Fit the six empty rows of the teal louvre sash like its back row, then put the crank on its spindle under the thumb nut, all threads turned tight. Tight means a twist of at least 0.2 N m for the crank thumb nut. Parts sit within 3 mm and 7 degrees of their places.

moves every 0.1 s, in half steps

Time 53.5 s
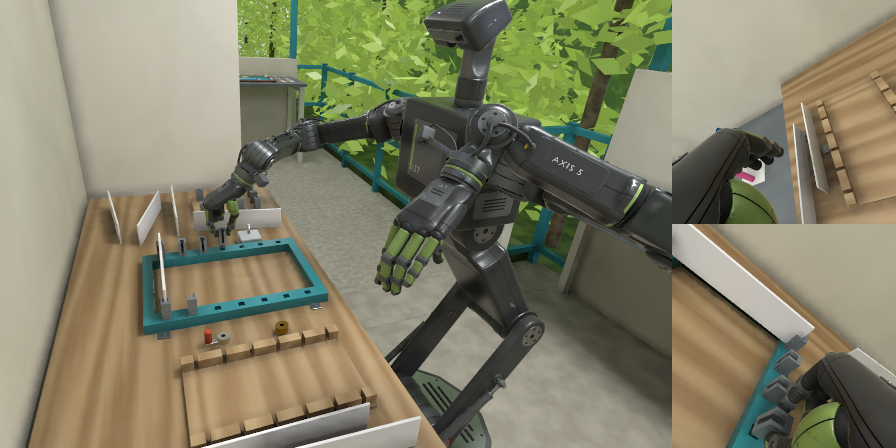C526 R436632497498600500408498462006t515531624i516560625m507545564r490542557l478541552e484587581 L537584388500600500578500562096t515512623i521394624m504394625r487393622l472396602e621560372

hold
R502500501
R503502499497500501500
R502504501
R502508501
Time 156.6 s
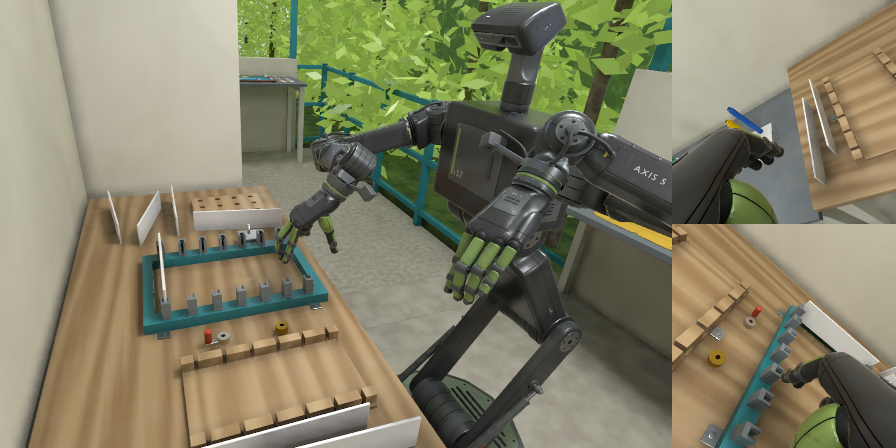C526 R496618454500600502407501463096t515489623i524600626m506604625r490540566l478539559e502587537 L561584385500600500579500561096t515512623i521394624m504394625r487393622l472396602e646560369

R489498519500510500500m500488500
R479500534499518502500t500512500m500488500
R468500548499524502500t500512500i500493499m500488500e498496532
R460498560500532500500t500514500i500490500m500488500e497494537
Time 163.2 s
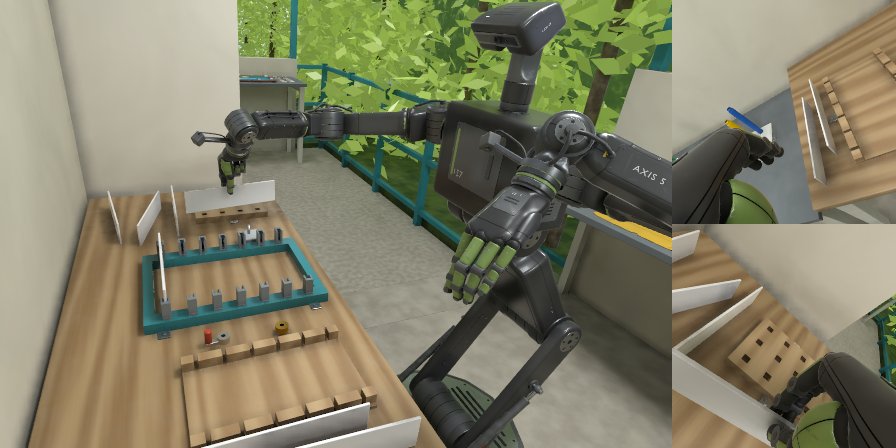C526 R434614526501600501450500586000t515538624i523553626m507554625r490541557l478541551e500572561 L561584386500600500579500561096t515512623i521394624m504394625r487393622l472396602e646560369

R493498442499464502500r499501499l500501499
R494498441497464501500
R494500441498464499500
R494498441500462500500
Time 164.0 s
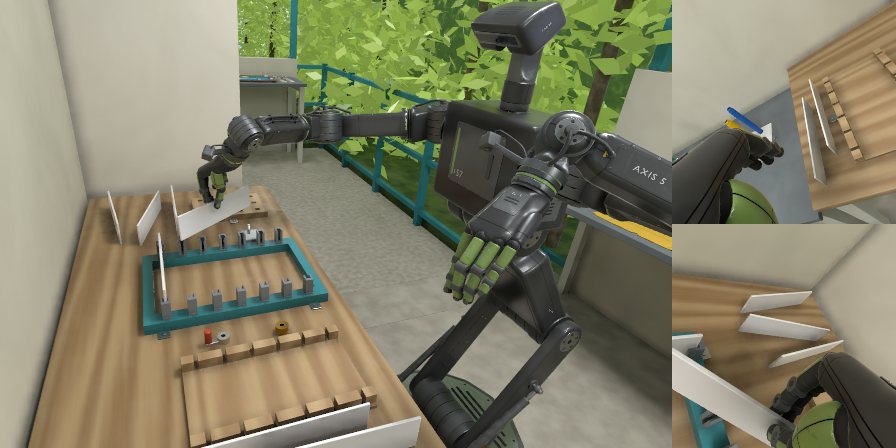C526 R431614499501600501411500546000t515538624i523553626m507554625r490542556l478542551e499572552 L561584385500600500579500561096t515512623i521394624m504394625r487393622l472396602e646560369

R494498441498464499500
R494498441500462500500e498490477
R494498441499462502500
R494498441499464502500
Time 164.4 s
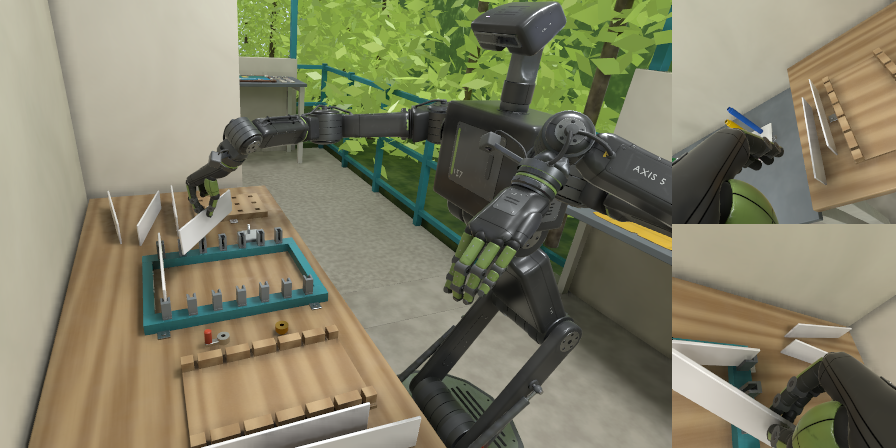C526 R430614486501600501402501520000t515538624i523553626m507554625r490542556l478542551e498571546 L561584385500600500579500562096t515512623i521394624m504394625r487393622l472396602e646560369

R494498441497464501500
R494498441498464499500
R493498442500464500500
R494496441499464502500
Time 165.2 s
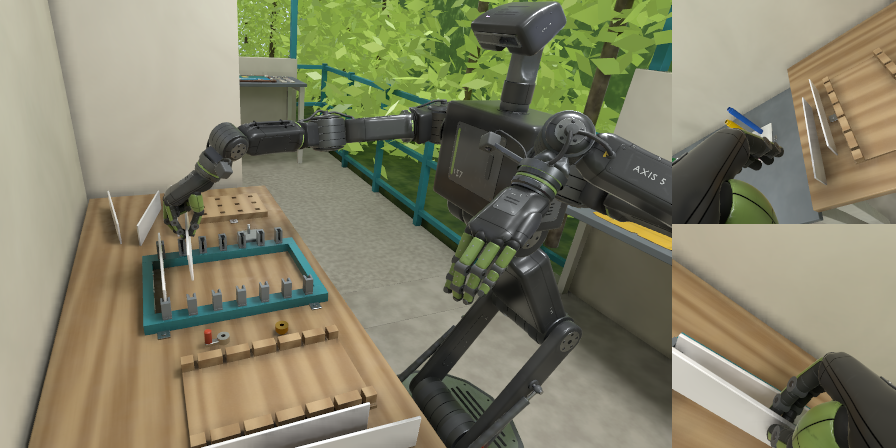C526 R427615460501600502406501467000t515538624i523553626m507554625r490542556l478542551e500571528 L561584385500600500579500561096t515512623i521394624m504394625r487393622l472396602e646560369

R496506473499482502500
R499506487500490500500
R501506496
hold
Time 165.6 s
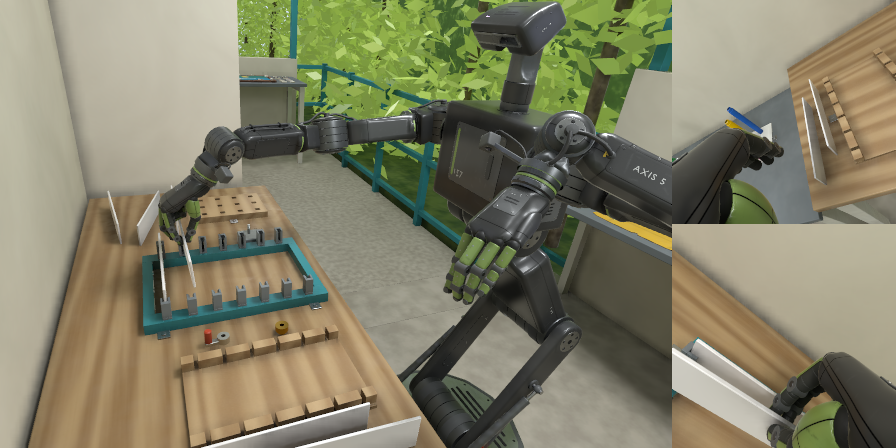C526 R427617457501600502408501461000t515538624i523553626m507554625r490542556l478542551e501571522 L561584385500600500579500561096t515512623i521394624m504394625r487393622l472396602e646560369

R501498503499500502500
hold
R502498504
hold
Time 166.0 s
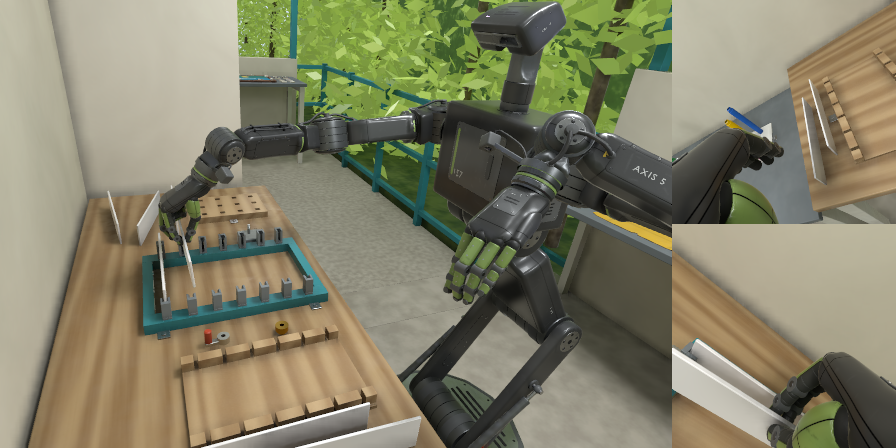C526 R427617457500600502408501461000t515538624i523553626m507554625r490542556l478542551e501571523 L561584385500600500579500561096t515512623i521394624m504394625r487393622l472396602e646560369

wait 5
Rm499494497r500498501
hold
hold
Rr500499501
Rr500499501
hold
hold
hold
hold
R504500501502502504500
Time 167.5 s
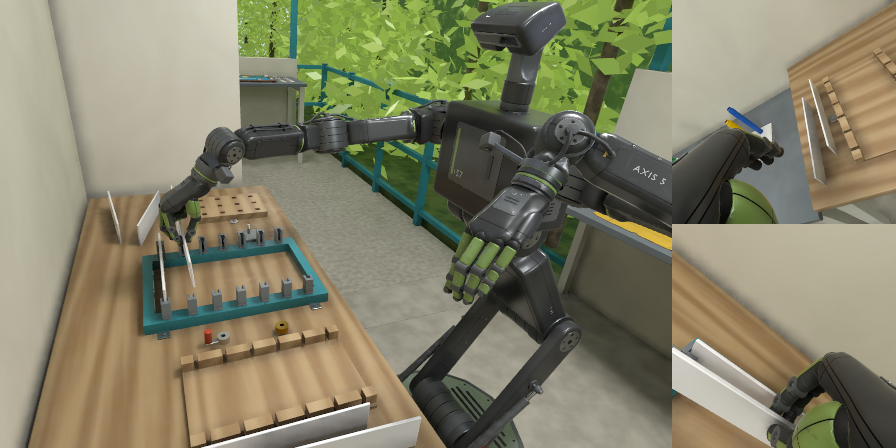C526 R427617457500600502408501461000t515538624i523553626m506554625r490539558l478542551e501571523 L561584385500600500579500561096t515512623i521394624m504394625r487393622l472396602e646560369

R504504501503502509500
R503506499502502511500
R502506501503502509500
R503510502503502507500
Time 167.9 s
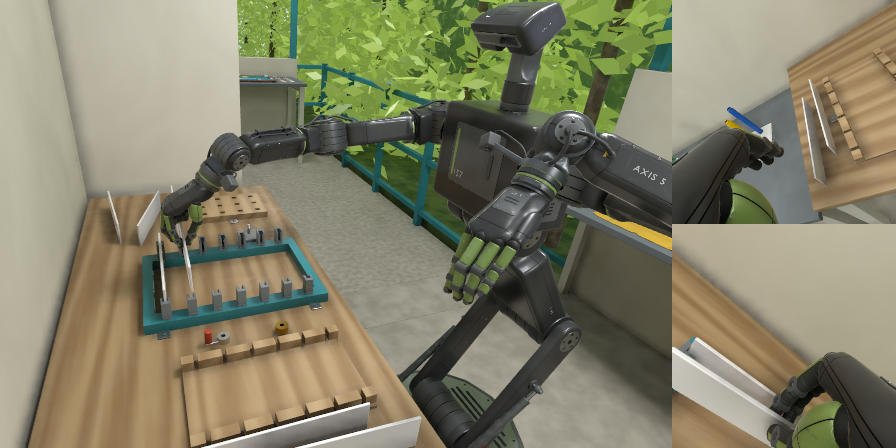C526 R427618457493600504408495462000t515538624i523553626m506554625r490539558l478542551e501573525 L561584385500600500579500561096t515512623i521394624m504394625r487393622l472396602e646560369

R502512504
R501514503
R502512501
R504506498
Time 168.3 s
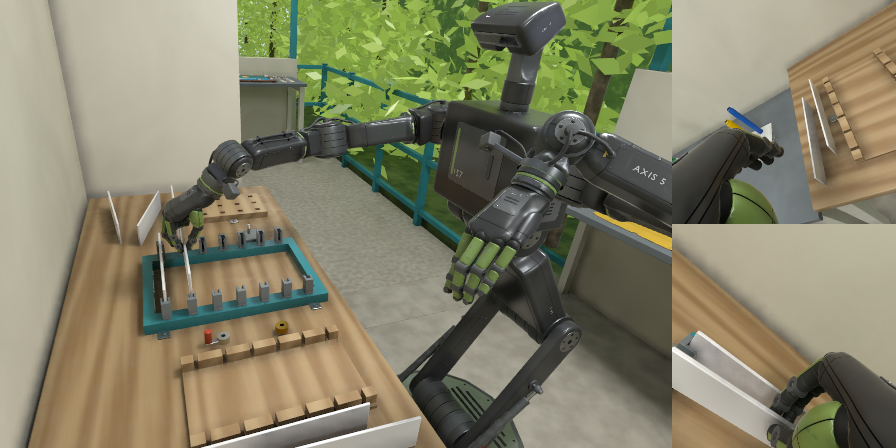C526 R427621457492600504408494462000t515538624i523553626m506554625r490539558l478542551e501575525 L561584385500600500579500561096t515512623i521394624m504394625r487393622l472396602e646560369

R503502495
R503500495
R504502498498500499500
R502508501
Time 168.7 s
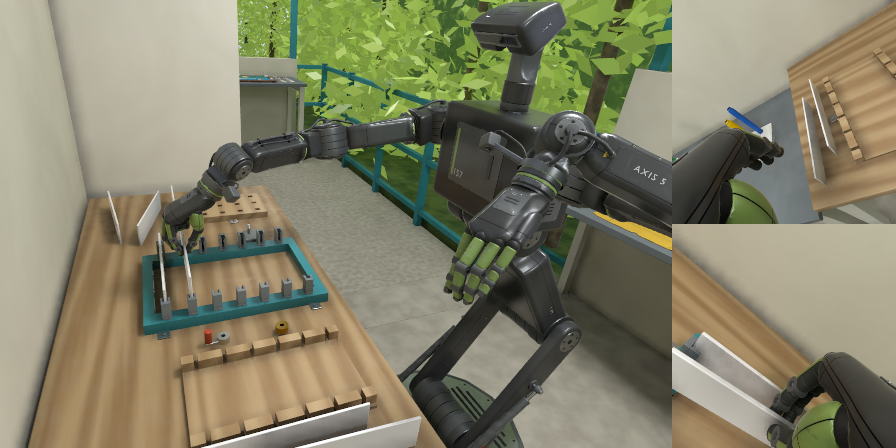C526 R427622455492600504408494462000t515538624i523553626m506554625r490539558l478542551e501575524 L561584385500600500579500561096t515512623i521394624m504394625r487393622l472396602e646560369

R501514506496500499500
R501520506494500498500
R500524507494500498500e499508509
R500524507494500498500
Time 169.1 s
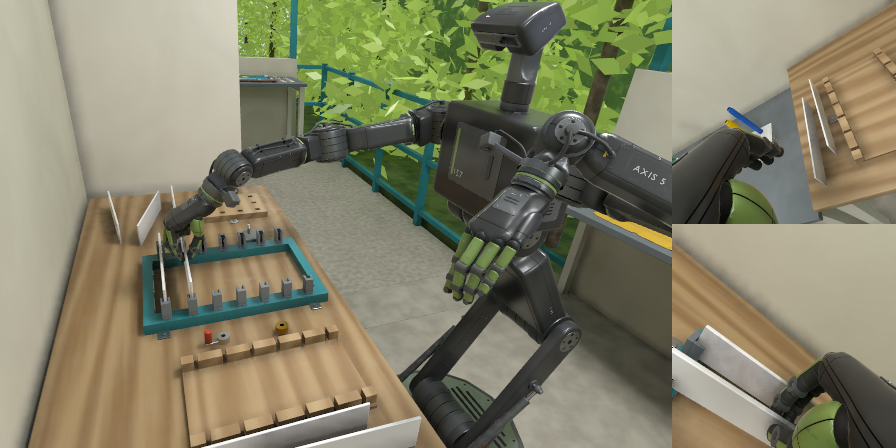C526 R427627456494600500407494463000t515538624i523553626m506554625r490539558l478542551e502577526 L561584385500600500579500561096t515512623i521394624m504394625r487393622l472396602e646560369

R498520506
R501512503
hold
hold
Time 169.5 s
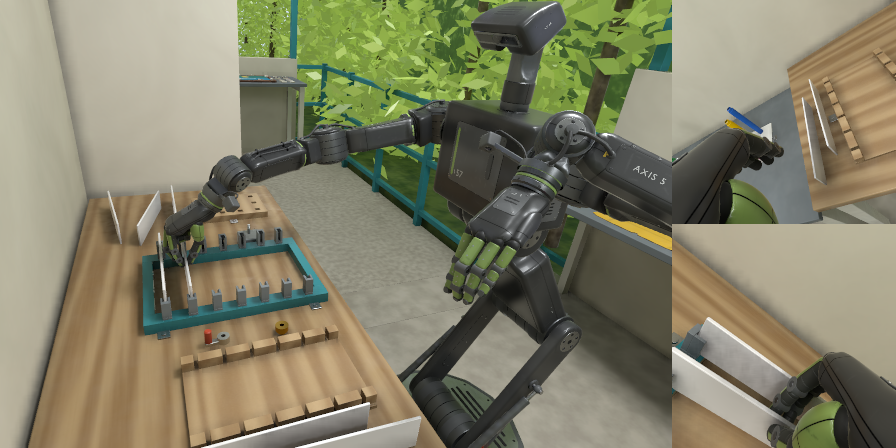C526 R427630456494600499407494463000t515538624i523553626m506554625r490539558l478542551e502578526 L561584385500600500579500561096t515512623i521394624m504394625r487393622l472396602e646560369

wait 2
R502500504t501509497i499495498m500495498r500499501
Rt500503499i500498499m500498499r500499500
Rt500499500i500501500m500501500r500501500
Rt500497500i500503500m500503500r500501500
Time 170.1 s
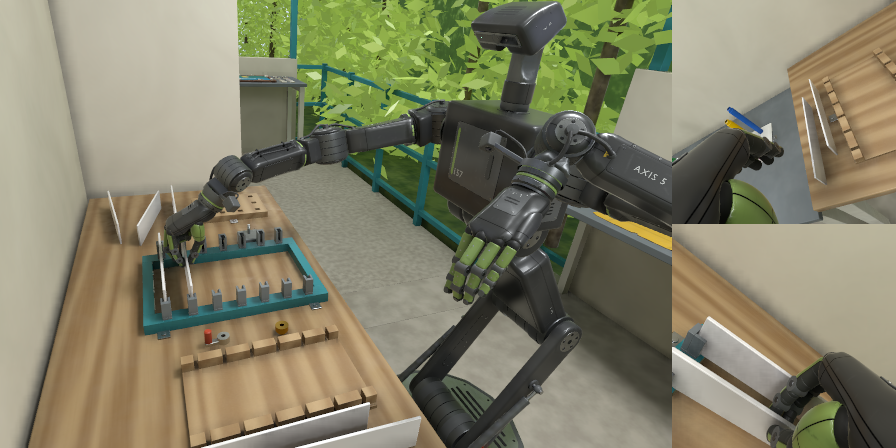C526 R427630457494600499407494463002t515537624i524554626m507554625r490539558l478542551e502578526 L561584385500600500579500561096t515512623i521394624m504394625r487393622l472396602e646560369

Rt500495500i500505500m500505500
Rt500489500i501514500m500511500r500500503l500499503
Rt500493500i500510500r500500504
Rr500499504l501498506
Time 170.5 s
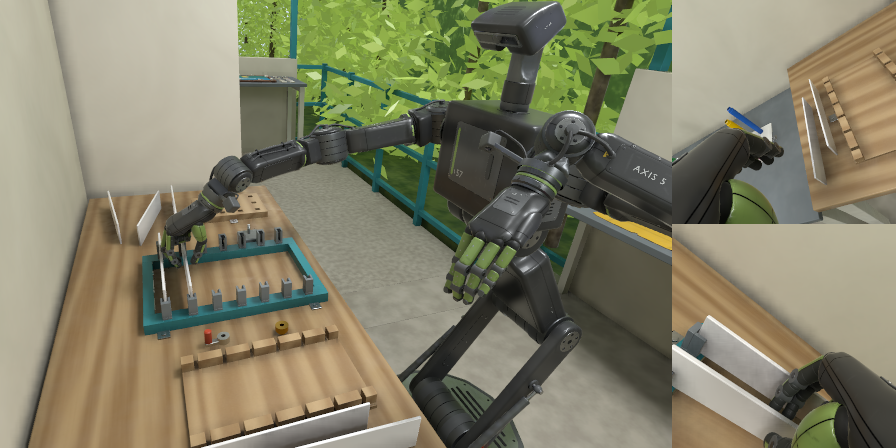C526 R427630457494600499407494463021t515528624i524565626m507564625r490539560l478541553e502579526 L561584385500600500579500561096t515512623i521394624m504394625r487393622l472396602e646560369

Rm500502501r500501504l501499503
Rr500501504l500500502
Rl500500502
R502492501
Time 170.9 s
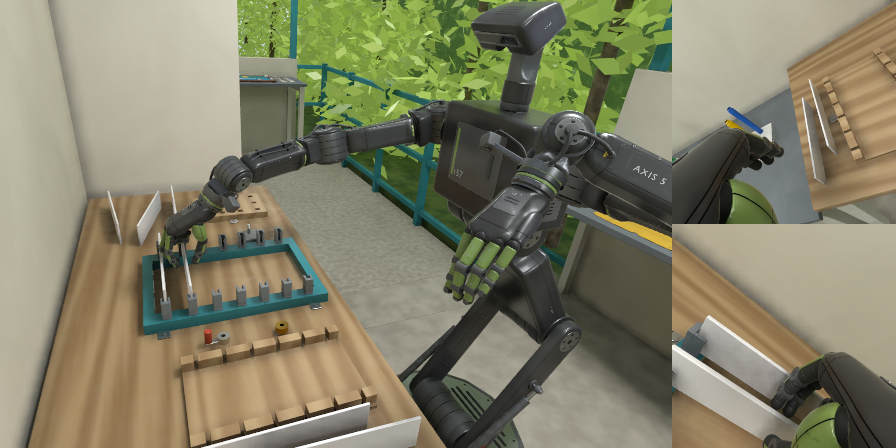C526 R427630457494600499407494463023t515528624i524566625m507566626r490540565l478540556e502579526 L561584385500600500579500561096t515512623i521394624m504394625r487393622l472396602e646560369

R502484501r500500501
R499474504498500499500l500500502
R498468513
R496464531
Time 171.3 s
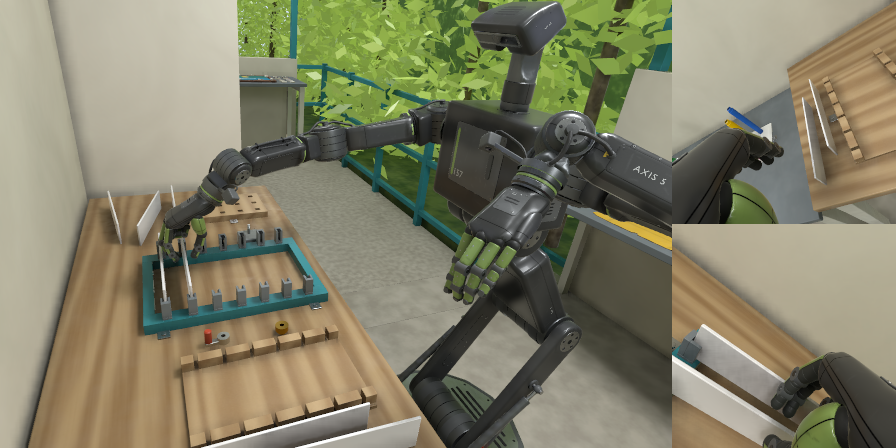C526 R427626457495600498407494463023t515528624i524566625m507566626r490540566l478540559e501577528 L561584385500600500579500561096t515512623i521394624m504394625r487393622l472396602e646560369

R493468550
R490478573
R487488590
R485494601e496498582
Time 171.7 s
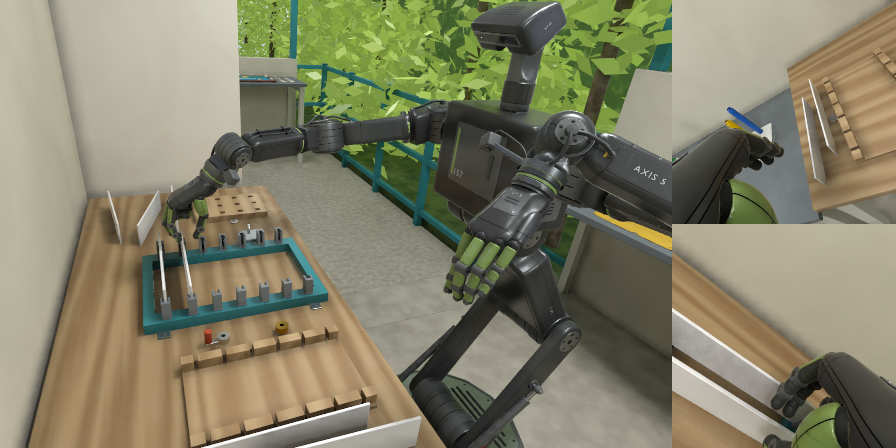C526 R424621472494600498407494463023t515528624i524566625m507566626r490540566l478540559e499576542 L561584385500600500579500561096t515512623i521394624m504394625r487393622l472396602e646560369

R484496603e501496580
R484498603e506502574
R484498603e511502570
R484498603e513496567
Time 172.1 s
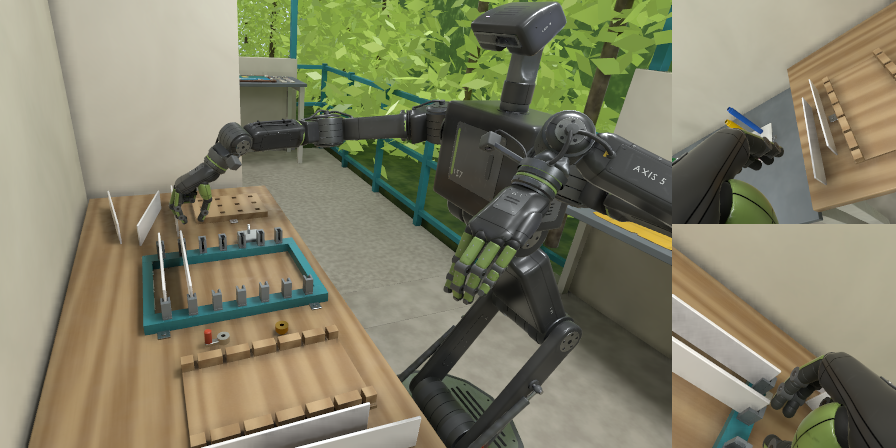C526 R420621494495600498407494463023t515528624i524566625m507566626r490540566l478540559e500576559 L561584385500600500579500561096t515512623i521394624m504394625r487393622l472396602e646560369

R483498600
R486498589
R487498576
R492498555
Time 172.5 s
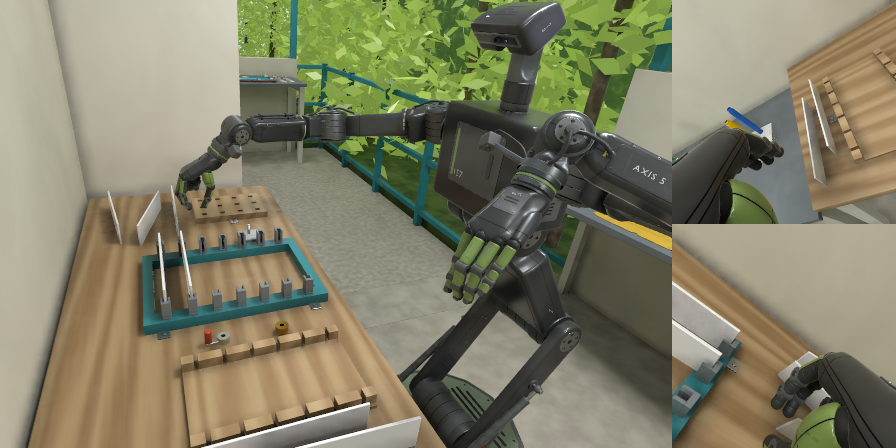C526 R416621514495600498407495463023t515528624i524566625m507566626r490540566l478540559e503576570 L561584386500600500579500561096t515512623i521394624m504394625r487393622l472396602e646560369

R495498535
R499500516
R501500506
hold
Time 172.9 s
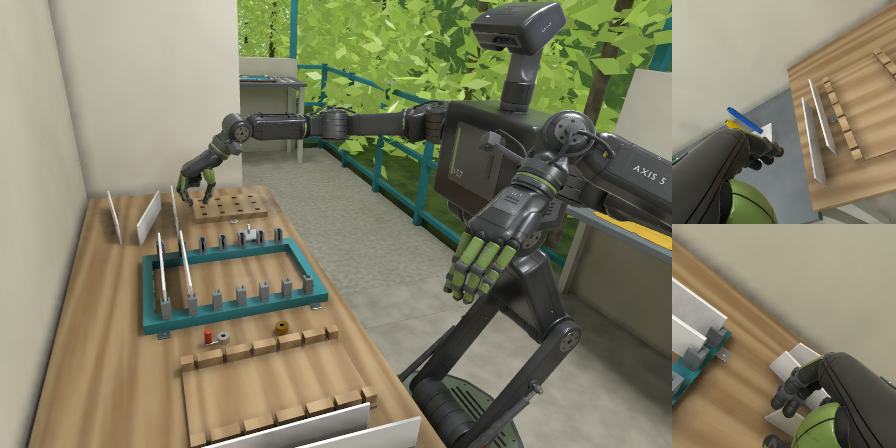C526 R415621518495600498407495463023t515528624i524566625m507566626r490540566l478540559e504576572 L561584386500600500579500562096t515512623i521394624m504394625r487393622l472396602e646560369

hold
B503498500
B510494500
B520487500
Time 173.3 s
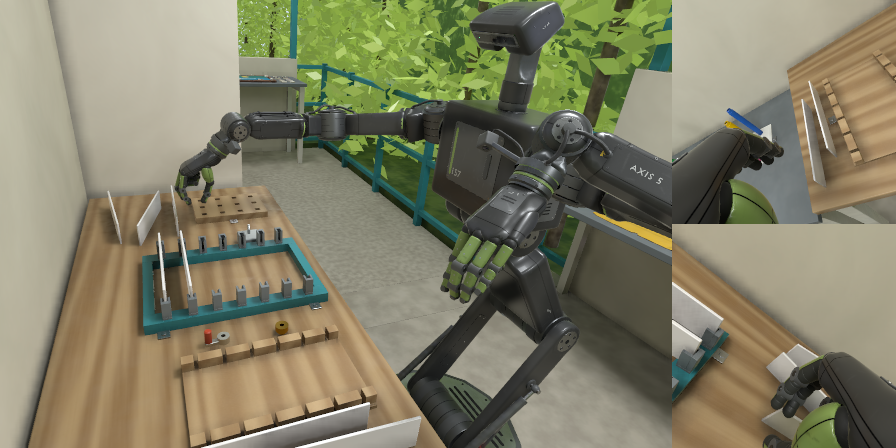C526 R413620519495600498407494463023t515528624i524566625m507566626r490540566l478540559e502576572 L559584386499600500579500562096t515512623i521394624m504394625r487393622l472396602e644560369

R494504501500500500500 B530480500
B539474501
B545470501
B550467501
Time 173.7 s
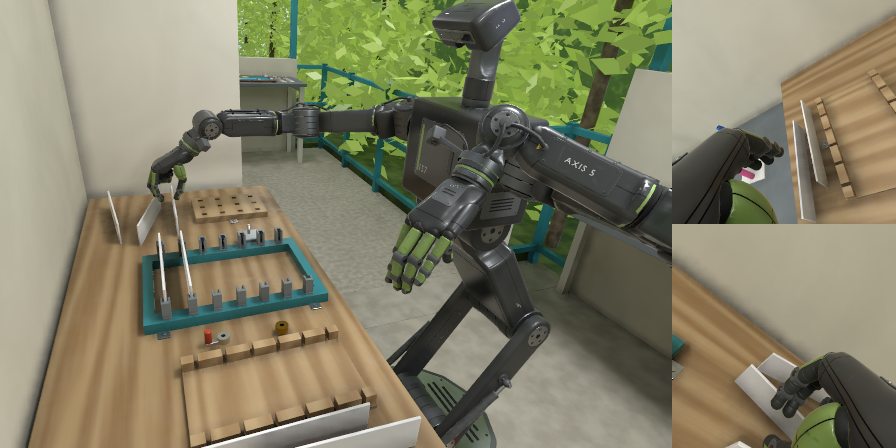C526 R391621522495600499407494463023t515528624i524566625m507566626r490540566l478540559e483576576 L537584390500600500579500562096t515512623i521394624m504394625r487393622l472396602e626560373

B552465500
B552465500
B550467500
B546470501
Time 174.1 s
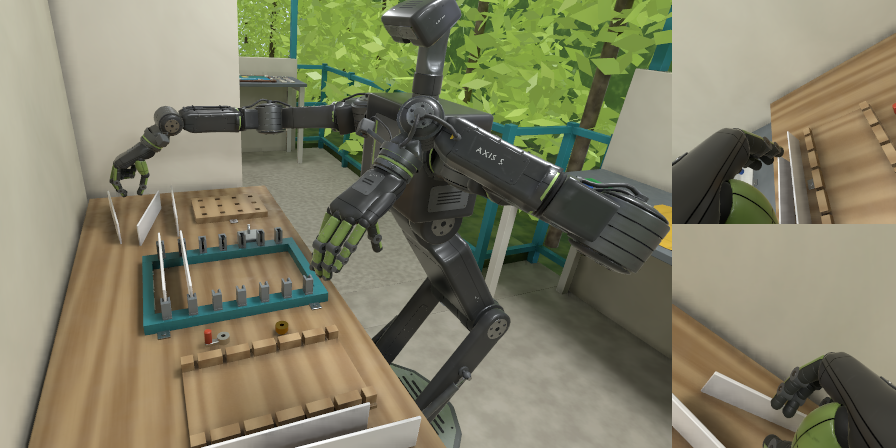C526 R364621527495600498407495462023t515528624i524566625m507566626r490540566l478540559e456576580 L510584395500600500579500562096t515512623i521394624m504394625r487393622l472396602e599560378

B540474501
B532478500
B523484500
B513492500
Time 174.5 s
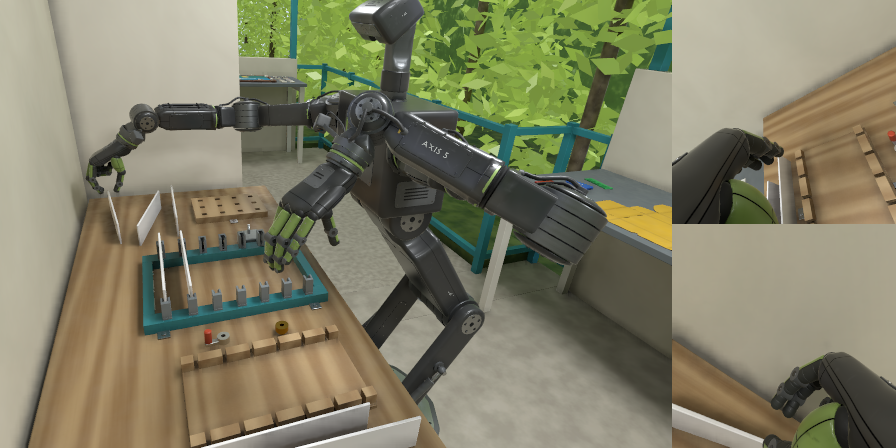C526 R349621530495600498408495462023t515528624i524566625m507566626r490540566l478540559e438576584 L495584398500600500579500562096t515512623i521394624m504394625r487393622l472396602e582560381

hold
hold
hold
hold
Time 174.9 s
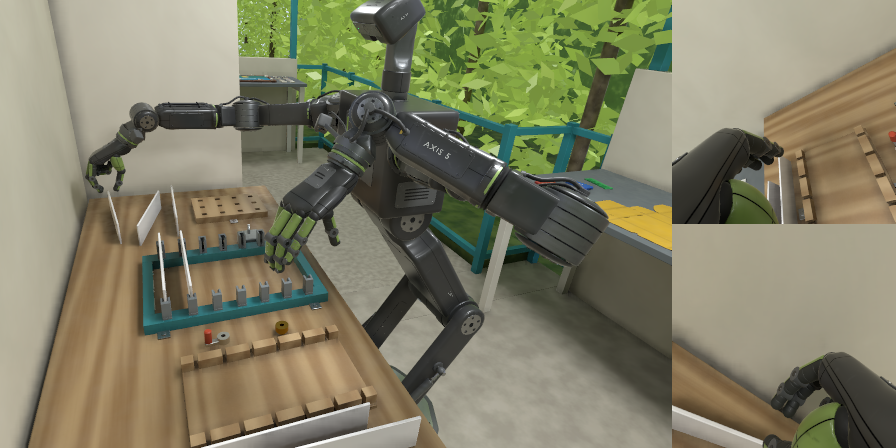C526 R349620530495600498408494462023t515528624i524566625m507566626r490540566l478540559e437576584 L496584397499600500579500562096t515512623i521394624m504394625r487393622l472396602e581560381

hold
hold
hold
hold
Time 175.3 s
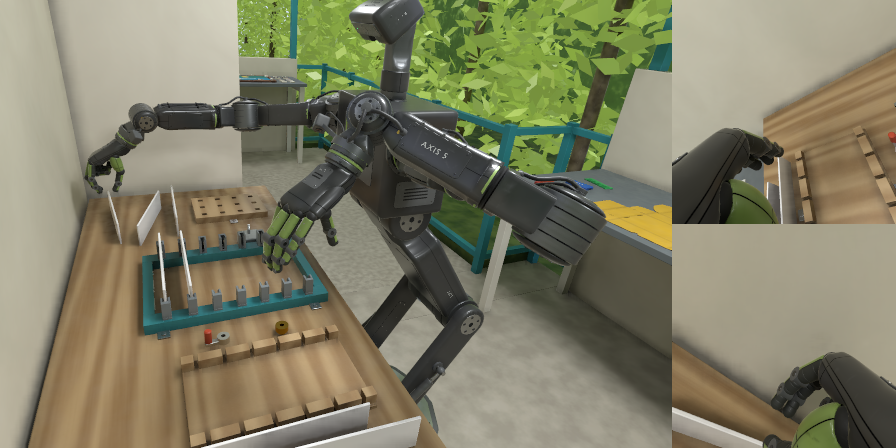C526 R349621530495600498408495462023t515528624i524566625m507566626r490540566l478540559e437576583 L495584397500600500579500562096t515512623i521394624m504394625r487393622l472396602e580560381

R503500502500496500500
R502504504501492498500
R502512504502488497500
R502518504501486496500
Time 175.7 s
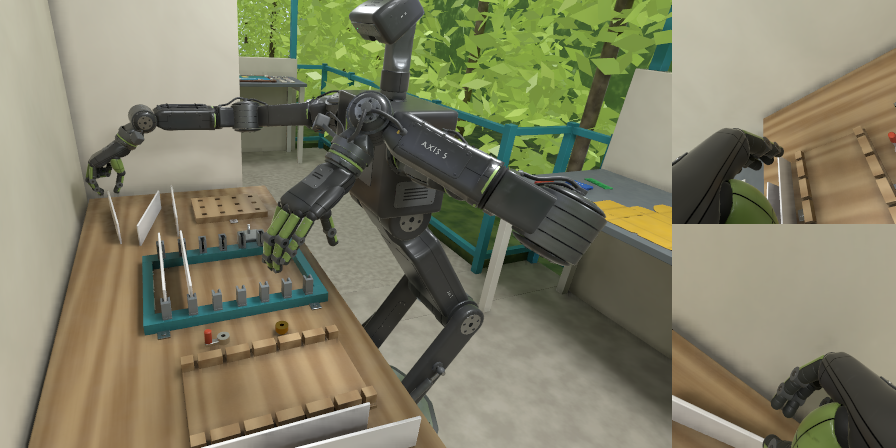C526 R349623530497600499410497456023t515528624i524566625m507566626r490540566l478540559e437576583 L495584397500600500579500562096t515512623i521394624m504394625r487393622l472396602e580560381

R502522504501486496500
R502522501502486497500
R503520499501490498500
R502514501501496498500
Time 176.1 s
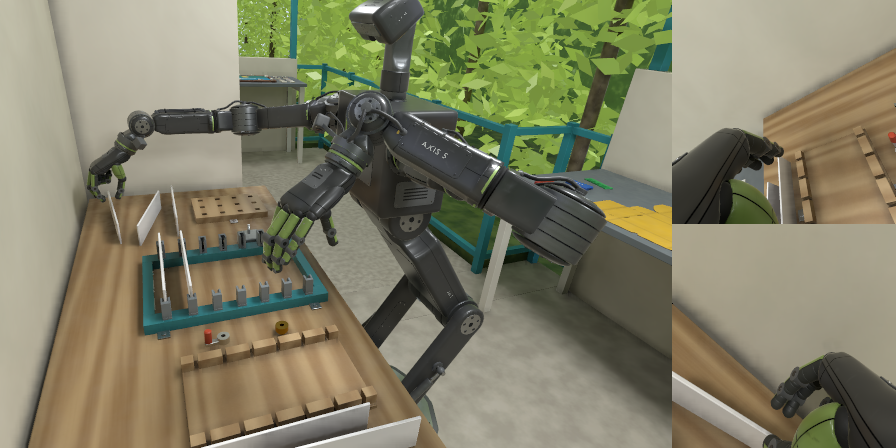C526 R349628530499600500414499449023t515528624i524566625m507566626r490540566l478540559e437578581 L495584397500600500579500562096t515512623i521394624m504394625r487393622l472396602e580560381

hold
hold
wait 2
R503508499500498500500
R503518499
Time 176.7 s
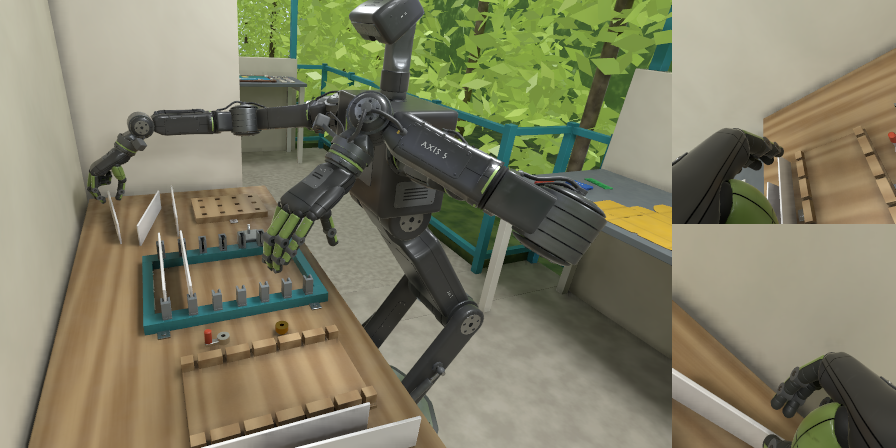C526 R349629530500600500415500448023t515528624i524566625m507566626r490540566l478540559e437579580 L495584397500600500579500562096t515512623i521394624m504394625r487393622l472396602e580560381

R503530499498498499500
R502536501
R503534502
R502524501
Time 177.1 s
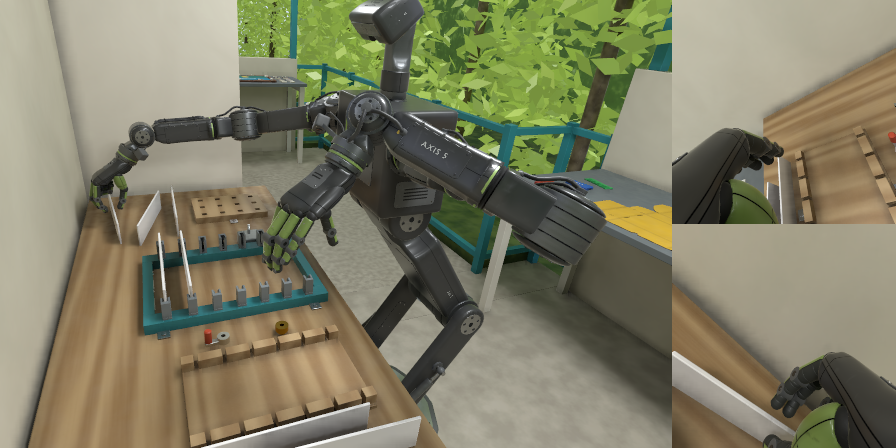C526 R350636530500600500415500447023t515528624i524566625m507566626r490540566l478540559e437582579 L495584397500600500579500562096t515512623i521394624m504394625r487393622l472396602e580560381

R502512501
hold
R502498501
hold
Rt500504501i500495500m500494500
